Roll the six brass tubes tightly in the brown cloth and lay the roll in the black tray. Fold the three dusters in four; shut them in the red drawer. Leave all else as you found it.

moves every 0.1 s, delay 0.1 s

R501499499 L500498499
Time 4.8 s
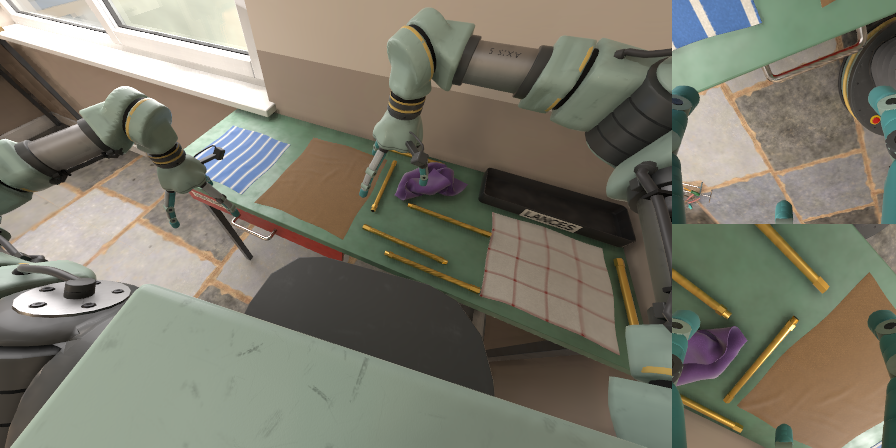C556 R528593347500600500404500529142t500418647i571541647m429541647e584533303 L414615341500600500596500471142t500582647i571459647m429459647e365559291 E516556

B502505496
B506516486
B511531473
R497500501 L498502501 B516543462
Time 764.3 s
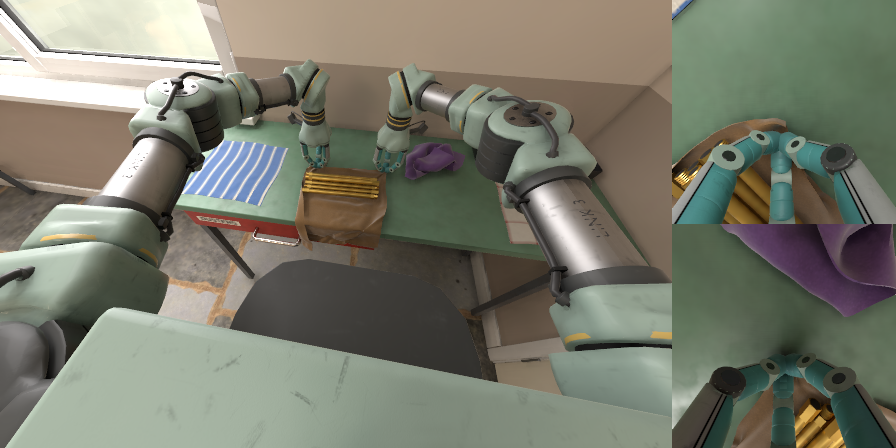C557 R535623383499600503484503401000t500495648i505504648m491504648e561552316 L482623390500600504517496599000t500502646i504494648m494494647e436553335 E510556

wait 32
L499502500
L499501500
hold
Li461526460
L499501499
hold
hold
hold
hold
hold
hold
hold
B502500500
B509500500
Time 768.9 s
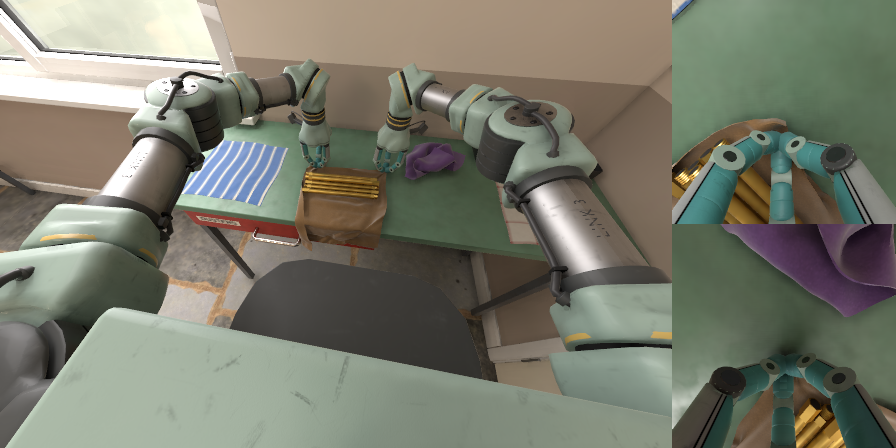C557 R535623383499600503484503401000t500495648i505504648m491504648e561552316 L482623390500600504517496598000t500502646i504494648m494494647e436553335 E510556

B520500500
B532500500
B541500500
B545500500
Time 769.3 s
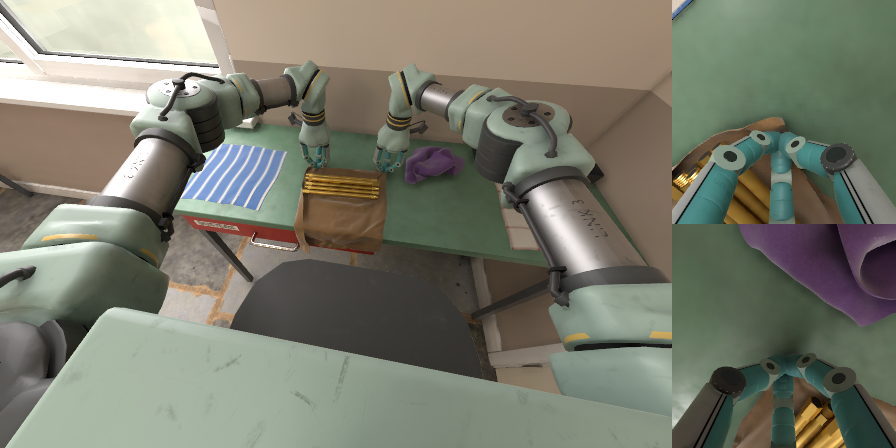C556 R542625385500600504484504401000t500495648i505504648m491504648e567555319 L488626392500600504517496598000t500502646i504494649m494494647e443556338 E510556

B544500500
B539500500
B531500500
B520500500
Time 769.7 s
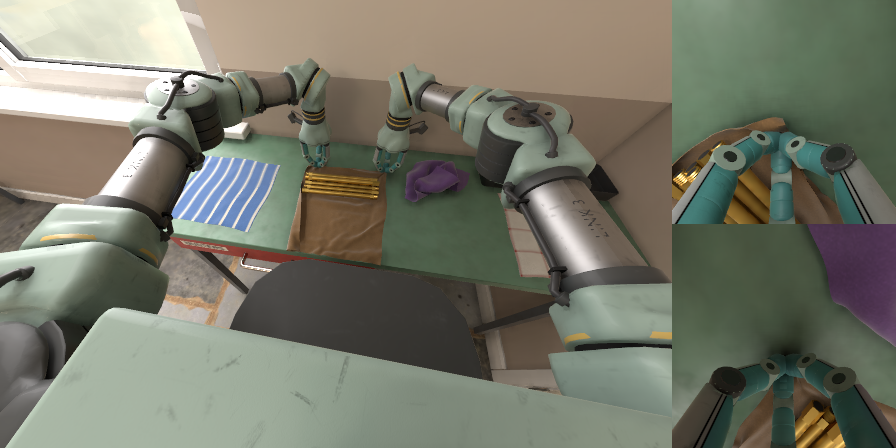C557 R540621383499600503484503401000t500495648i505504647m491504648e566550316 L487621390500600503517497599000t500502646i504494648m494494647e441550335 E510556

hold
hold
hold
hold
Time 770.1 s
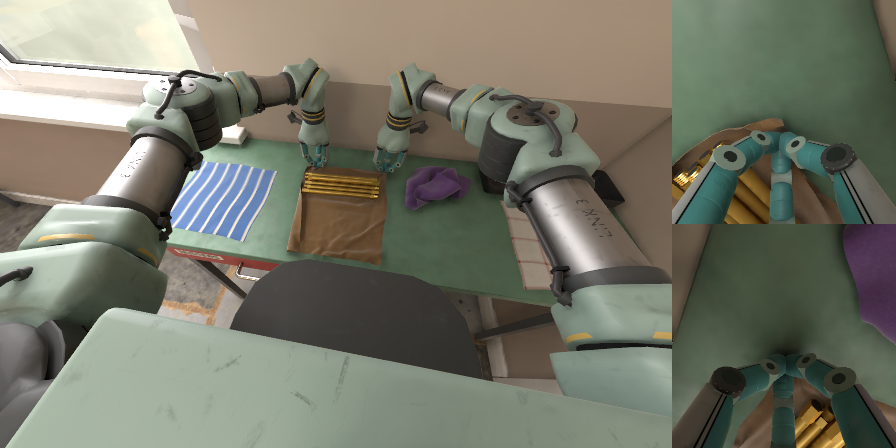C557 R536621382499600503485503401000t500495648i505504647m491504648e563550314 L483621389500600504517496599000t500502646i504494649m494494647e436551333 E510556

hold
hold
hold
hold
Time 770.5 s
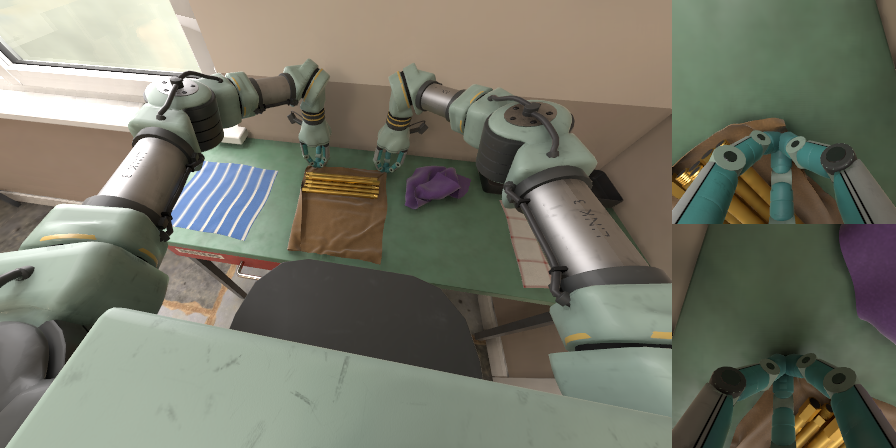C556 R537622385499600503485503401000t500495648i505504647m491504648e563551318 L483622392500600504516496599000t500502646i504494649m494494647e437552336 E510556

L500499499
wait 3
L500499498
hold
hold
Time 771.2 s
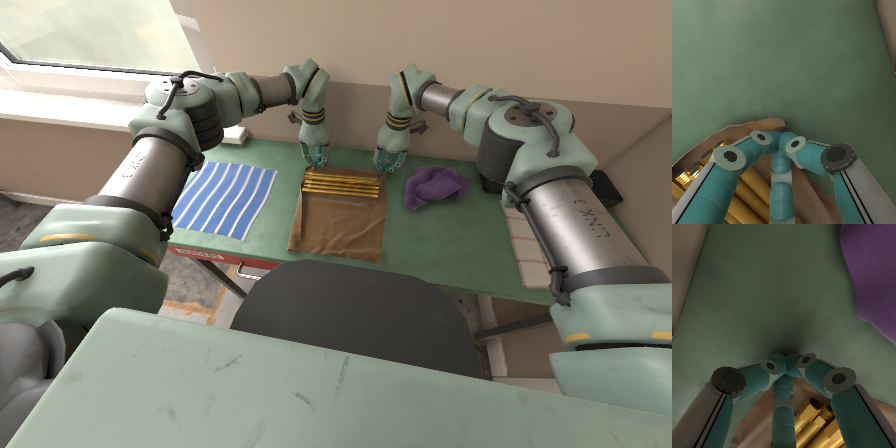C557 R537622385499600503485503401000t500495648i505504647m491504648e563551318 L483622392500600504516496599000t500502646i504494649m494494647e437551336 E510556

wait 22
L500494498t500470478i463525462m536523464
L500489497t500481486i472519474m526518477
L502482494500499500500t500505497i497505492m503504493
L504477490t500517500i515494498m485494499
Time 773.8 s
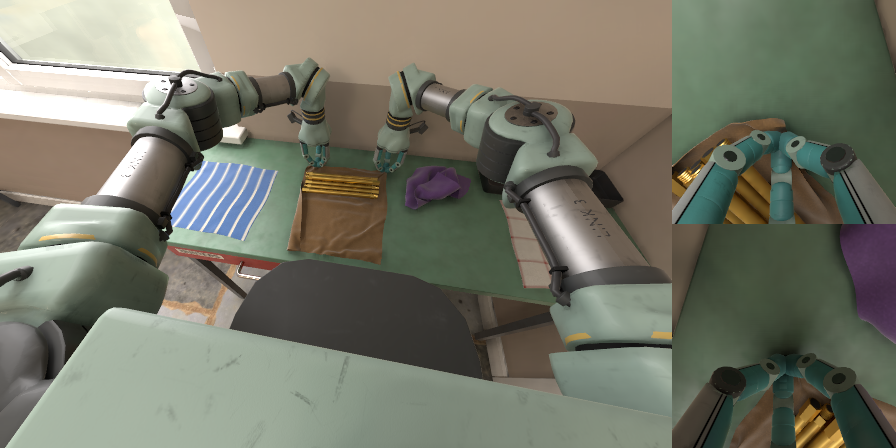C556 R537621383500600503485503401000t500495648i505504647m491504648e563550315 L483621389500600504517496599000t500502646i505494649m494494647e437550334 E510556

L509477486499499500500t500521501i517492499m484492500
L513479482t500518502
L517484479498499500500
L519486477
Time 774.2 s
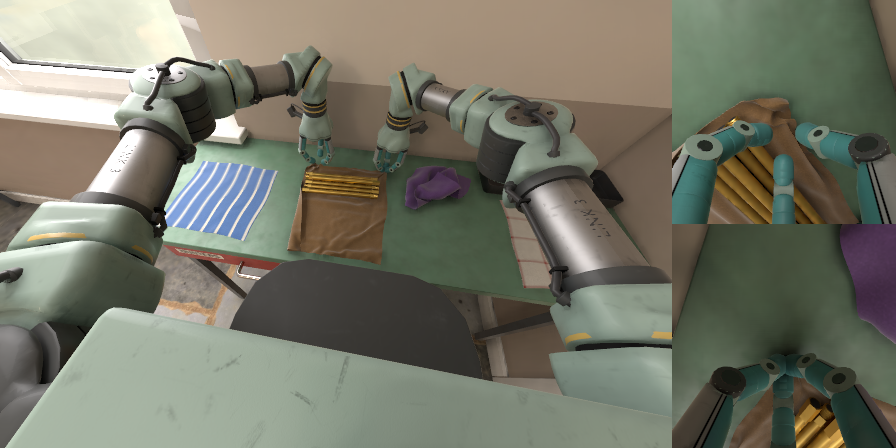C556 R537621383500600503485503401000t500495648i505504647m491504648e563550315 L485614386500600503516497599028t500522647i519489647m481489646e435546334 E510556

L520487476498499500500
L521488476m499500500
L521490476498499500500
L521494475
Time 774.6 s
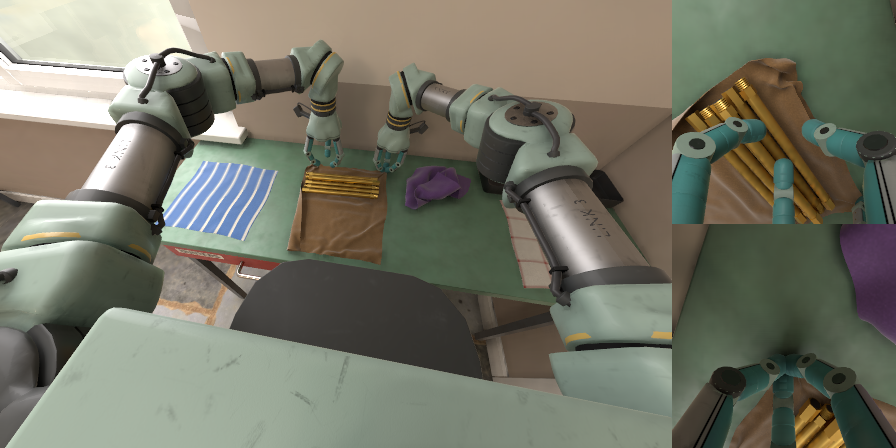C556 R537621383500600503485503401000t500495648i505504647m491504648e563550315 L491610379500600501515499599035t500526647i522487647m478487647e436543334 E510556

L520499475
L519502475
L517504479
L514504483
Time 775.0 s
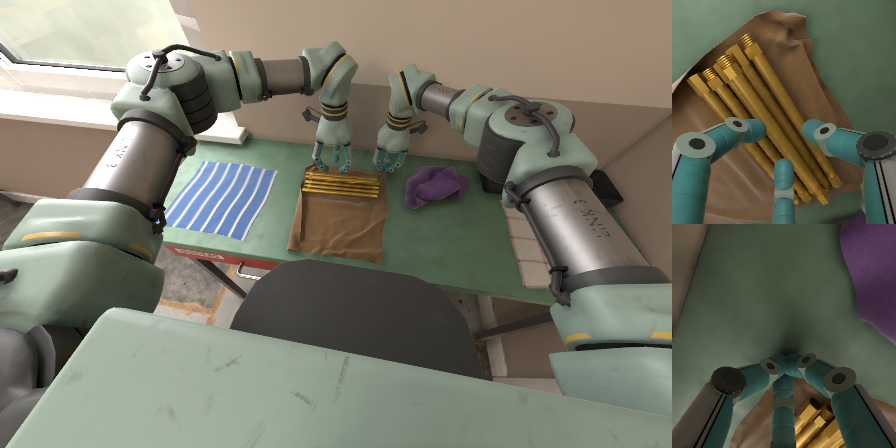C556 R537621383499600503485503401000t500495648i505504647m491504648e563550315 L497610372500600500514500599035t500526647i522487647m478487647e438543334 E510556

L509503489
hold
hold
hold
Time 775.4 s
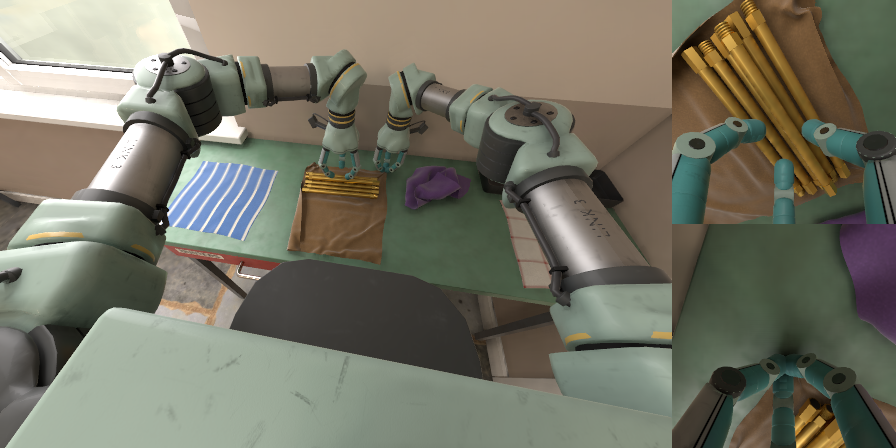C557 R537622385499600503485503401000t500495648i505504647m491504648e563551318 L501612370500600500514500599035t500526647i522487647m478487647e439544336 E510556

hold
L500501498
L500504498
L500508498
L500512498
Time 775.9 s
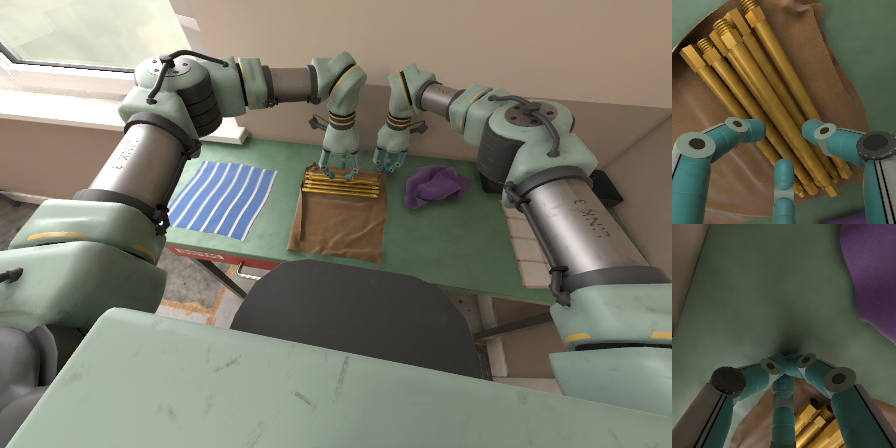C557 R537622385499600503485503401000t500495648i505504647m491504648e563551318 L501613370500600500514500599035t500526647i522487647m478487647e439545336 E510556

L500514498
L500515498
L500513499
L500510499
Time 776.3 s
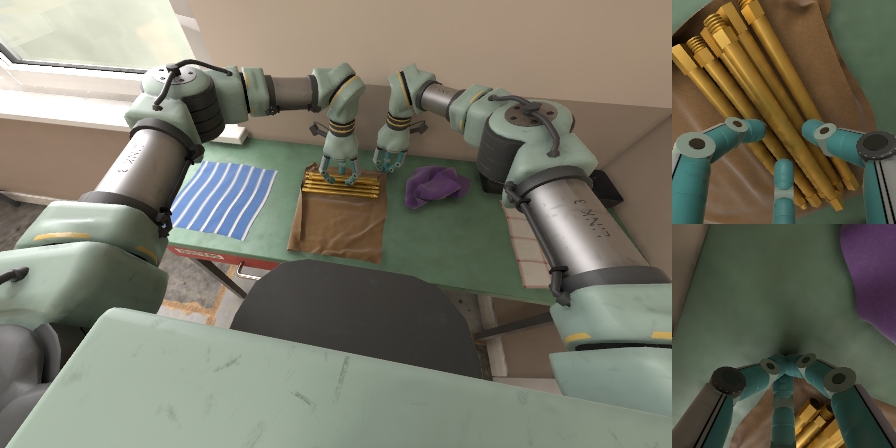C556 R537621383499600503485503401000t500495648i505504647m491504648e563550315 L501617367500600500514500599035t500526647i522487647m478487647e439547334 E510556

hold
hold
hold
Lt500491500i492505500m508504500
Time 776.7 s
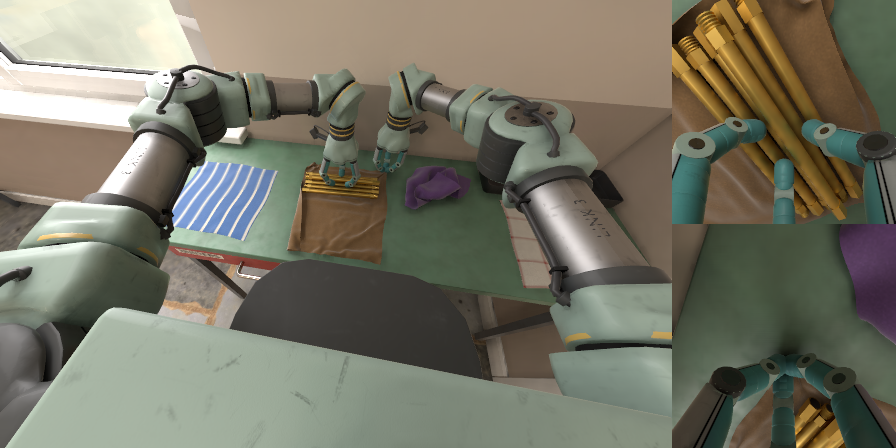C557 R537622385499600503485503401000t500495648i505504647m491504648e563551318 L501619369500600500514500599035t500526647i522487647m478487647e439549336 E510556

Lt500488500i489506500m511506500
Lt500487500i489507500m511506500
L500500499t500498499i497502498m503502498
Lt500495496i494506495m506505495
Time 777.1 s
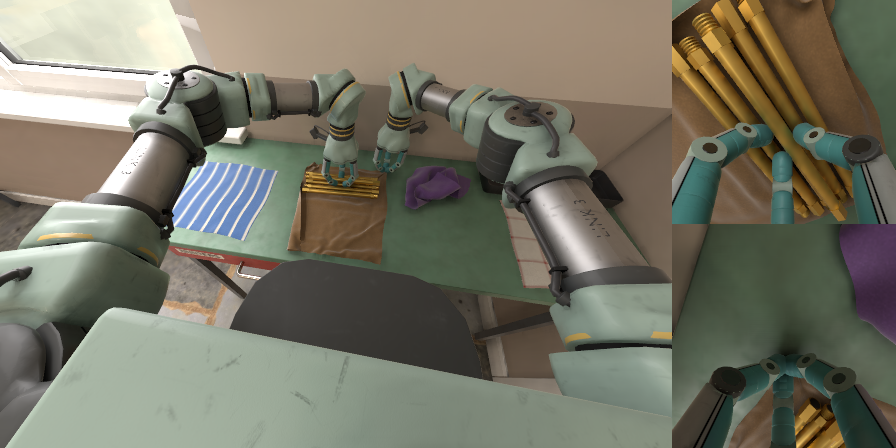C557 R537622385499600503485503401000t500495648i505504647m491504648e563551318 L501619369500600500514500599019t500517648i514489648m486490648e439549336 E510556

Lt500491493i489509491m511508491
Lt500489494i488509492m512509492
Lt500487494i490508494
Lt500486494i495507497m505507498
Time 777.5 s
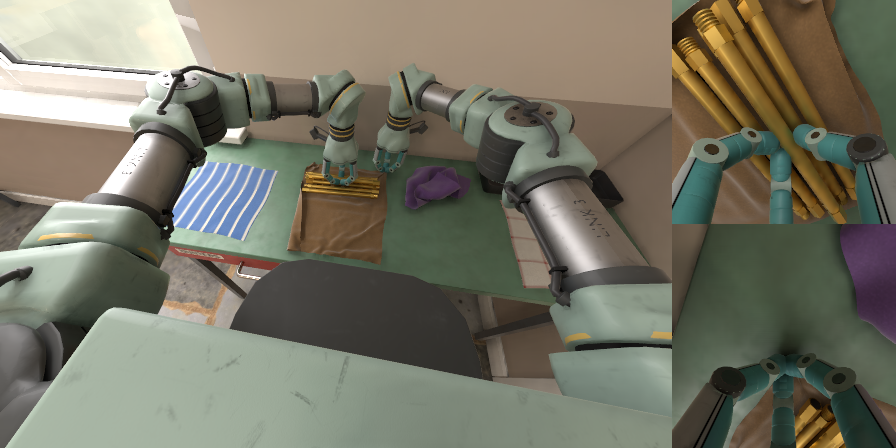C556 R537621383499600503485503401000t500495648i505504647m491504648e562550315 L501619367500600500514500599010t500518646i507492643m493492642e439549334 E510556

Lt500487494i493507495m507507496
hold
hold
hold
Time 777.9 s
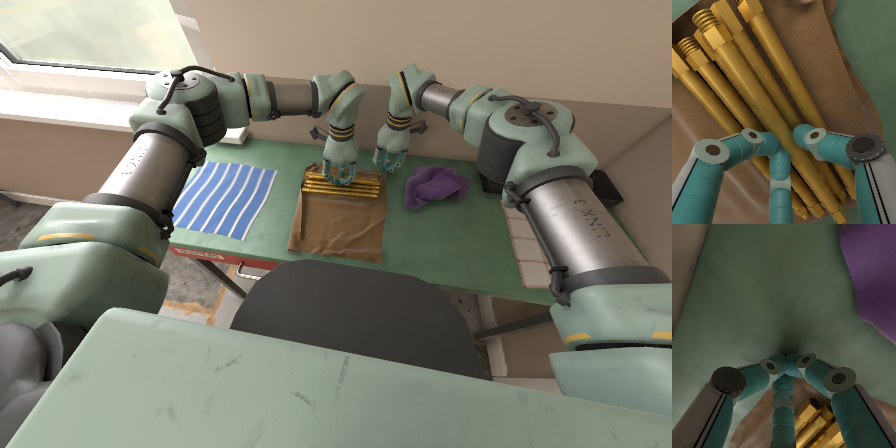C556 R537621383499600503485503401000t500495648i505504647m491504648e563550315 L501619367500600500514500599009t500517646i507492643m494492643e439549335 E510556

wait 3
L499496498
L499494498
L500490498
L500488498
L500489495
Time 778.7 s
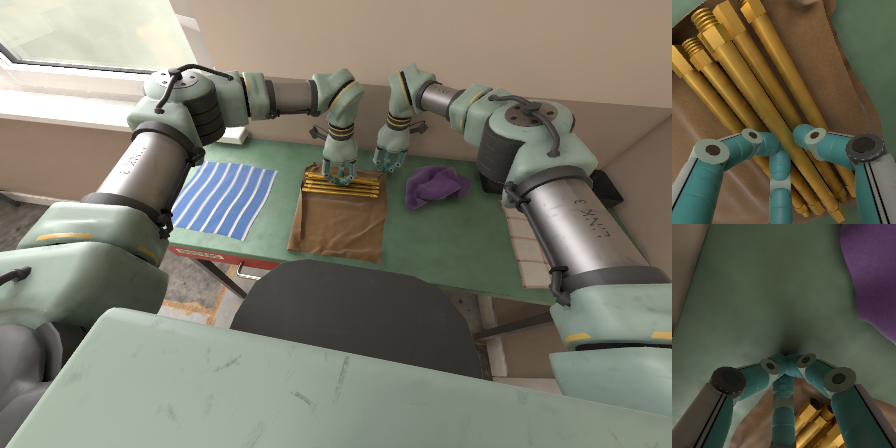C556 R537621383499600503485503401000t500495648i505504647m491504648e563550315 L500618367500600500514500599009t500517646i507492643m494492643e439548334 E510556

L500492492
L500495489
L500496487
L501497486
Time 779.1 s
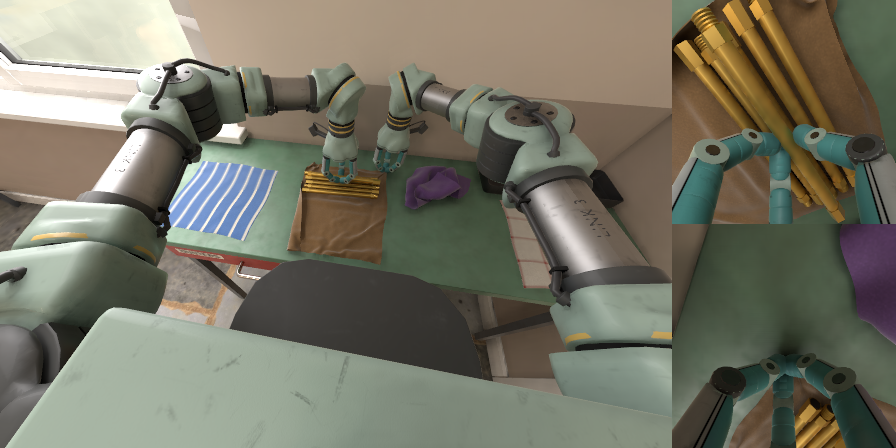C556 R537621383499600503485503401000t500495648i505504647m491504648e563550315 L501615365500600500514500599009t500517646i507492643m494492643e438546334 E510556

L501498485
L501499486
L500501487
L500504490
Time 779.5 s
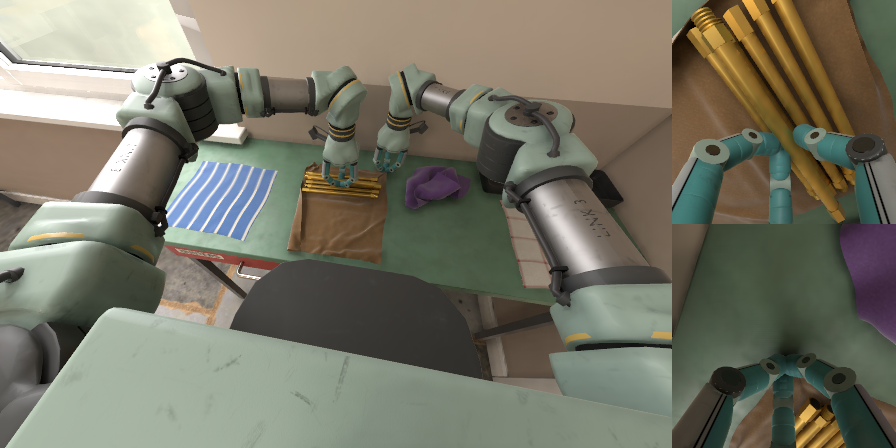C556 R537621383499600503485503401000t500495648i505504647m491504648e563550315 L501615361500600500514500599009t500517646i507492643m494492643e436546334 E510556

L500507493
L500508496
L500507498
L500504498
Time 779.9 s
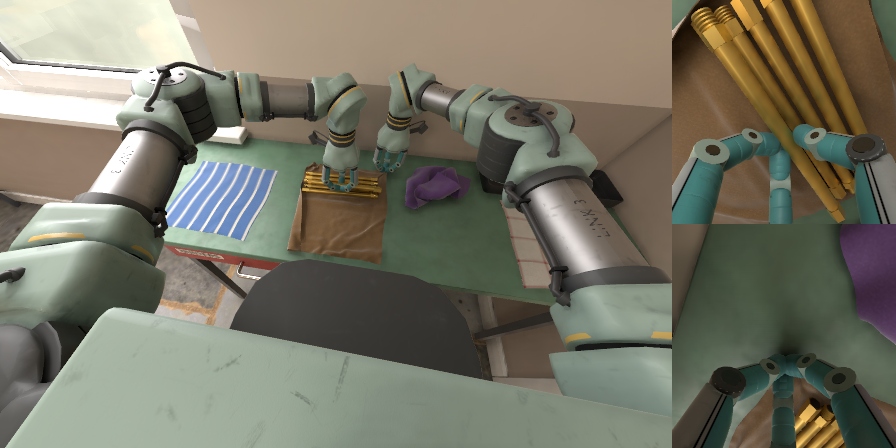C557 R537622385499600503485503401000t500495648i505504647m491504648e563551318 L501618361500600500514500599009t500517646i507492643m494492643e436548336 E510556

hold
hold
L500499499
hold
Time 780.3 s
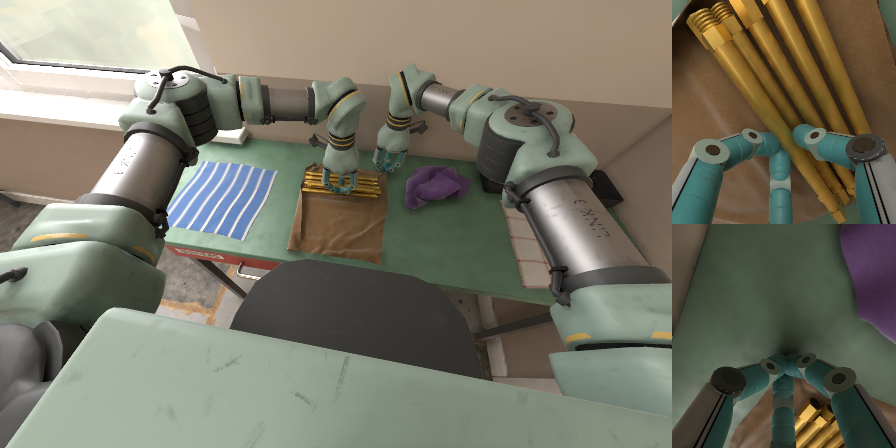C556 R537621383499600503485503401000t500495648i505504647m491504648e563550315 L501619359500600500514500599009t500517646i507492643m494492643e436548334 E510556

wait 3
Lt500492496i499505498m501504498
Lt500501499i508499502m492499502
Lt500508501i515495504m485495504
Lt500508500i516495504m484495504
Lt500507501i513495503m487495503
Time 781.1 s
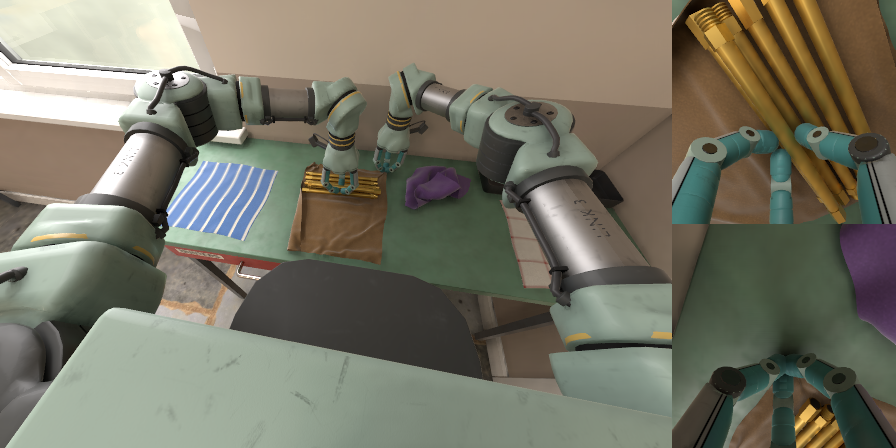C556 R537621383499600503485503401000t500495648i505504647m491504648e563550315 L501619359500600500514500599017t500520646i512491644m488491644e435548334 E510556

Lt500503500i505498501m495498501
hold
hold
hold
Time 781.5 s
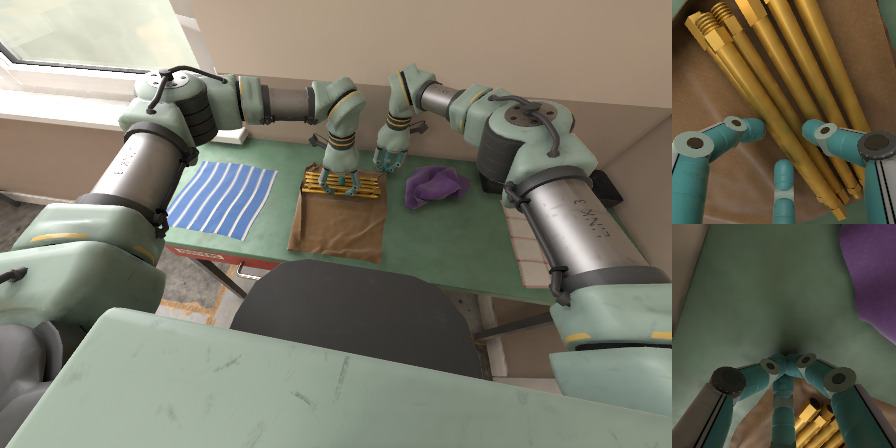C557 R537622385499600503485503401000t500495648i505504647m491504648e563551318 L501619361500600500514500599036t500526646i523487646m477487647e436549336 E510556

hold
hold
Lm501500500
L500497500
